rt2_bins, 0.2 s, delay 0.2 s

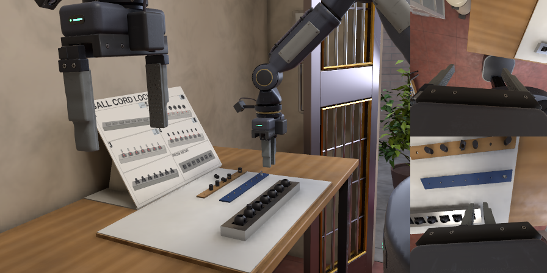R 479 -313 81, 0 1 -100, -8 -100 -1, 19. L 418 341 297, 0 0 -100, 0 -100 0, 110. Camera 151 675 369, 45 -87 -20, -89 -45 -5

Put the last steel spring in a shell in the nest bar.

0 141 108 117 128 128 128 210 128 128 128 128 128 128 0
